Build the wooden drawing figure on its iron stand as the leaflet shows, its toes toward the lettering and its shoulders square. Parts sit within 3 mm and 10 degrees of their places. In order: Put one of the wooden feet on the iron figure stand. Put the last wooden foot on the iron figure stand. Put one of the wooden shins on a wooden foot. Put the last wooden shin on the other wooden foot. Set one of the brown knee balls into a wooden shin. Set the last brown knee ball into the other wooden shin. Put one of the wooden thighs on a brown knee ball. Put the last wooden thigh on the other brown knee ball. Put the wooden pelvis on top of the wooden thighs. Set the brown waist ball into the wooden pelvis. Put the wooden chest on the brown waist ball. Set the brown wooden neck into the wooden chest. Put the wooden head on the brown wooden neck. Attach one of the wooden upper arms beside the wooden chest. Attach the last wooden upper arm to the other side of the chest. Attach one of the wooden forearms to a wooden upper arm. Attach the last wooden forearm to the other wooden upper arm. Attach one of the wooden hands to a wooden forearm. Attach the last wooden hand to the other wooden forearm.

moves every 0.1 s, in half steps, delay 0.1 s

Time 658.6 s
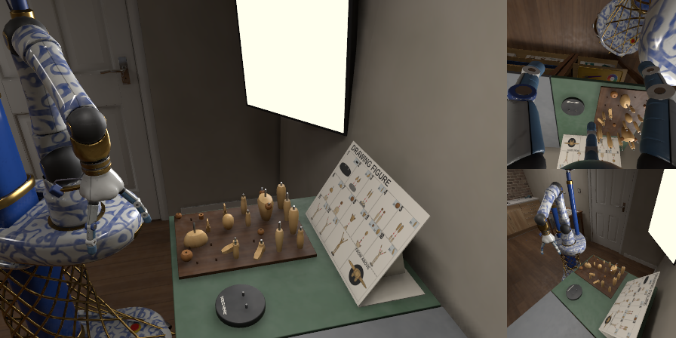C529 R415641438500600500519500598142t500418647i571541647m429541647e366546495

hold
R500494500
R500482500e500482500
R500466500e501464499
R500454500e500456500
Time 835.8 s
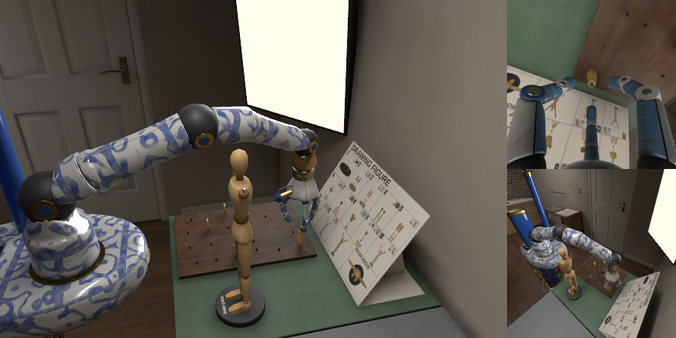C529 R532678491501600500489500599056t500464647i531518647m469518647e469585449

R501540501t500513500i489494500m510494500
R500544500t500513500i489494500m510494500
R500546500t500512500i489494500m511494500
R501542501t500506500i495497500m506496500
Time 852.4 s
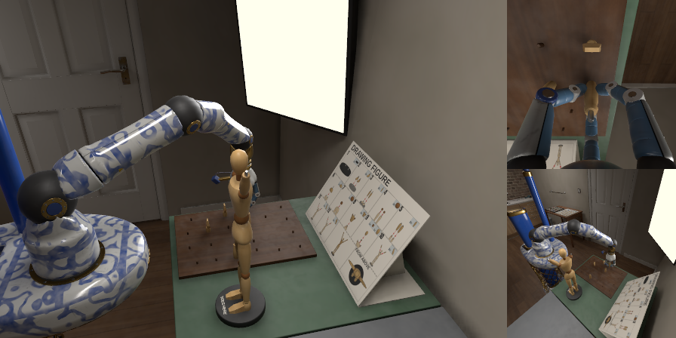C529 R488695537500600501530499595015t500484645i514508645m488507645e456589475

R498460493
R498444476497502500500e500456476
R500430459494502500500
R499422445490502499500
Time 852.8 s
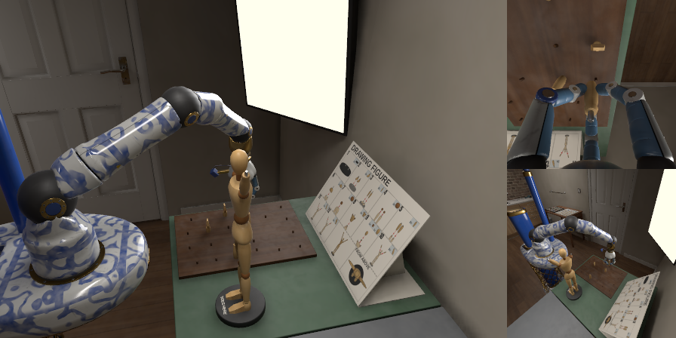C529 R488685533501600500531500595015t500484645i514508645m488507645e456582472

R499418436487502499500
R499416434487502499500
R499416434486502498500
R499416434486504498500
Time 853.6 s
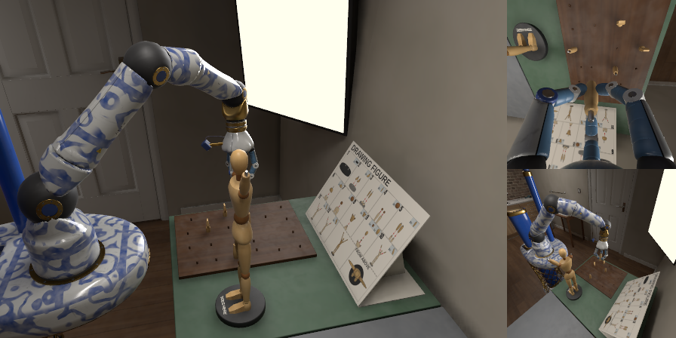C529 R488649504505598481534516593015t500484645i514508645m488507645e445553456

R499418434486504498500
R499418434484502499500
R499418434484504499500
R499418434484504496500
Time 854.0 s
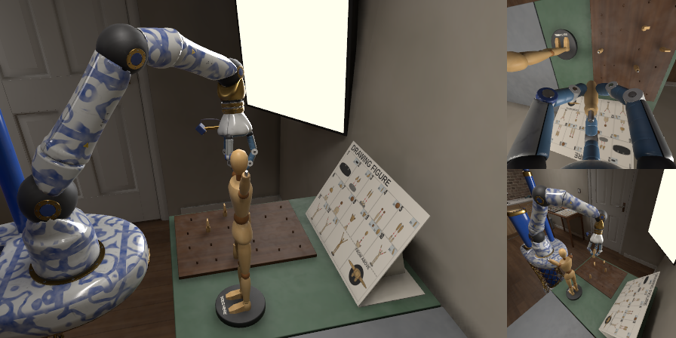C529 R488631489507596472536524590015t500484645i514508645m488507645e437544448

R499418434484502496500
R499418434486502498500
R500418432486504498500i489493494m513494493
R501420431486504498500
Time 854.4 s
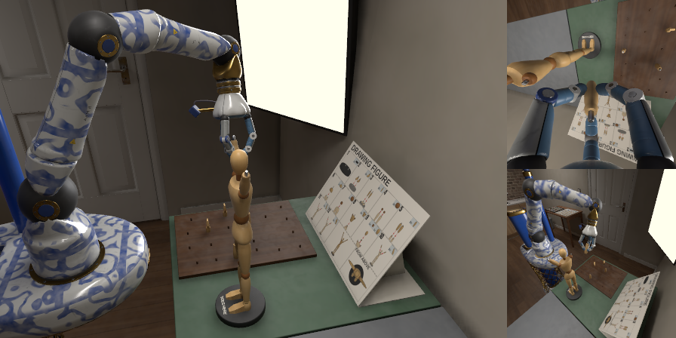C529 R487612474509592462539532586015t500484645i514508645m488507645e427537442

R500422432486502498500
R499434436489502498500
R501450446
R503478462
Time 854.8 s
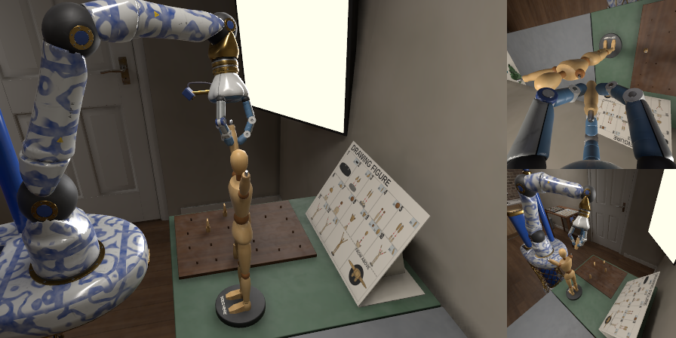C529 R487597460510589455541537583014t500484645i514508645m488507645e419533437

R503502476
R501508487
hold
hold
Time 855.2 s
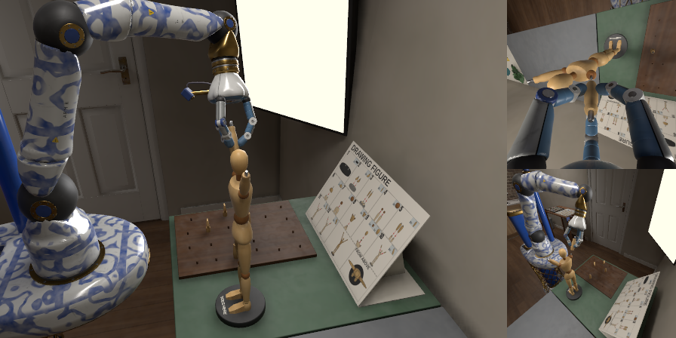C529 R488596455510589455541538583014t500484645i514508645m488507645e417532435

hold
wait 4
R501504499
R501508496
R501510493
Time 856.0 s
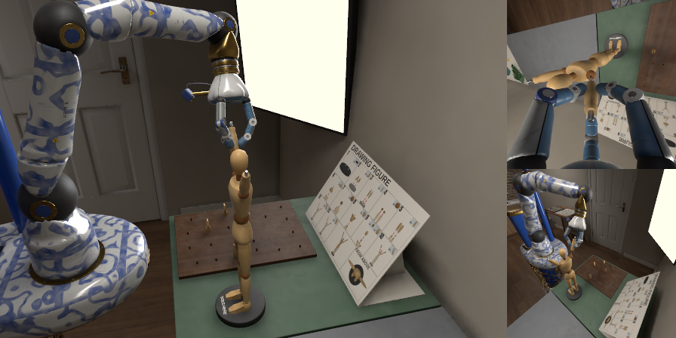C529 R488597455510588454541538583014t500484645i514508645m488507645e417532435

R500508494
R501508496
R501510496
R501510496
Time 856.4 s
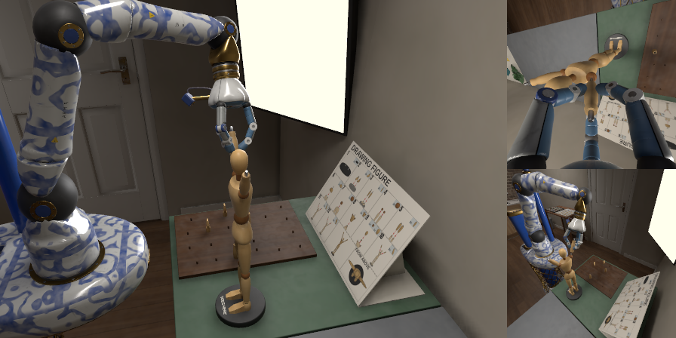C529 R488599454510588454541538583014t500484645i514508645m488507645e417532434

R501508496
R501506496
R501504496
R500504497
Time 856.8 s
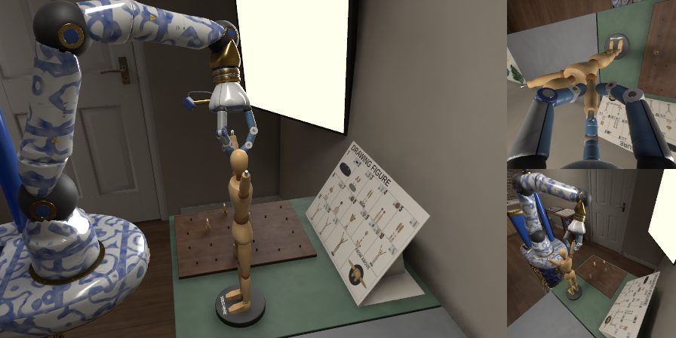C529 R488601453510588454541538583014t500484645i514508645m488507645e417532434

R500506497
R500506497
R500504497
hold
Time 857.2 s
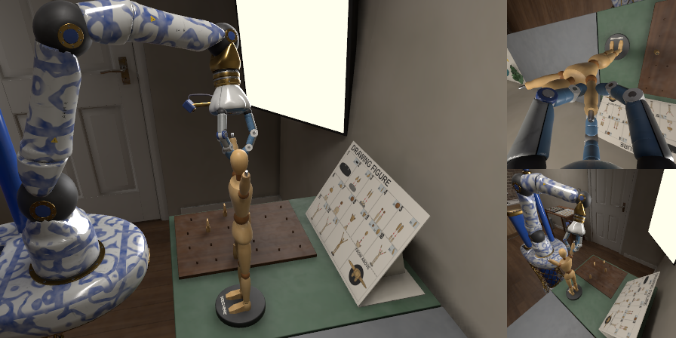C529 R488602452510588454541538583014t500484645i514508645m488507645e417532434

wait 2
R500502497
R501506496
R501508496
R500506497
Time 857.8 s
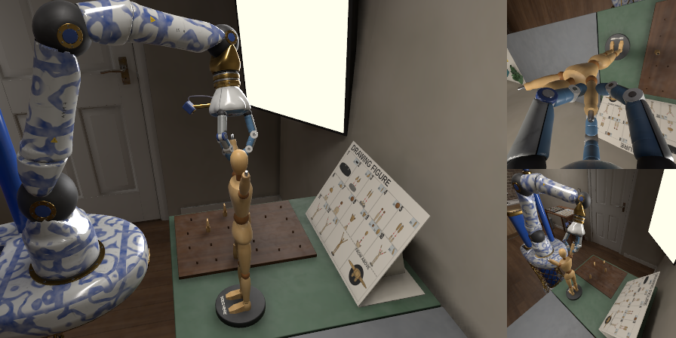C529 R488603451510588454541538583014t500484645i514508645m488507645e417532434

R500502497
hold
hold
hold
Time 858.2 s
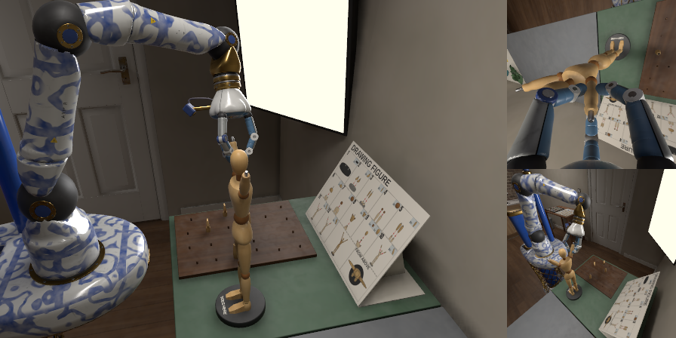C529 R489604451510588454541538583014t500484645i514508645m488507645e417532434

Rt500504498i494497497m507497496
Rt500501500i499500500m501500500
Rt500499500i501500500m499500500
Rt500498500i501501500m499501500
Rt500498500i502501500m498501500
Rt500497500i502501500m498501500
Rt500492500i508504500m491505500
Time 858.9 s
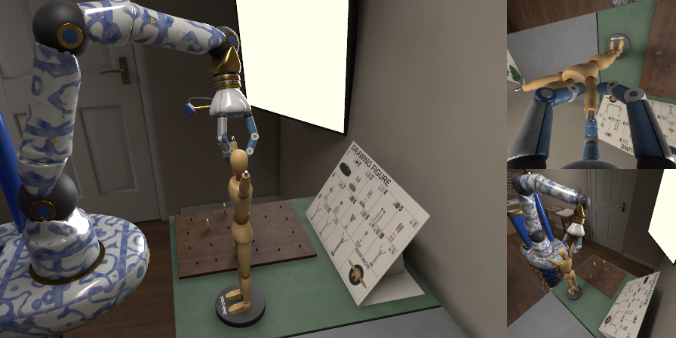C529 R488604451510588454541538583019t500481645i516509645m486508645e417532434

R500500500t500492501i507504501m491505501
Ri506504501
Rt500497501i503502501m496503501
R499490504i502501501
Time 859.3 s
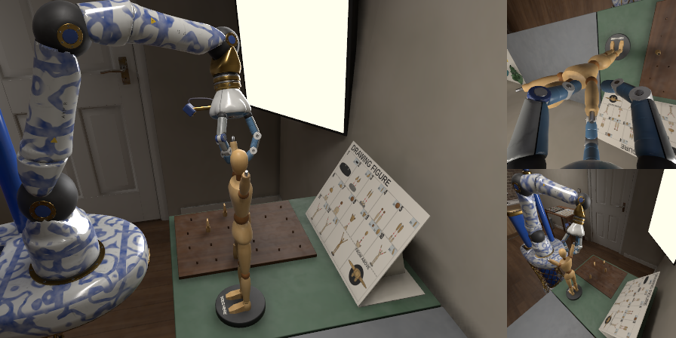C529 R489604451510588454541538583035t500474646i522513646m478513646e417532434

R496474513m499501500
R495454523t500499500i501501500
R493438531m499500500
R489426533
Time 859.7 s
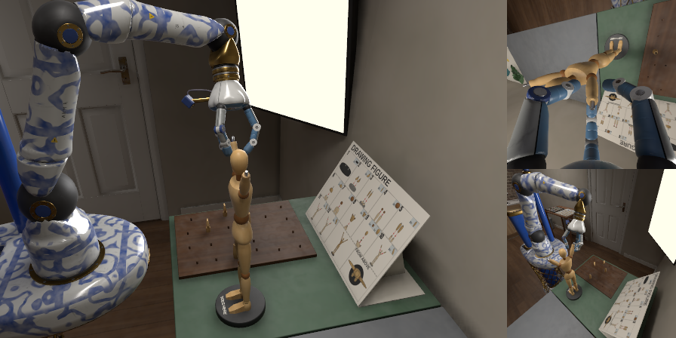C529 R488598454510588455541538583039t500472647i524514647m476514646e416531434

R486416528
R484412521
R484416515
R484428512
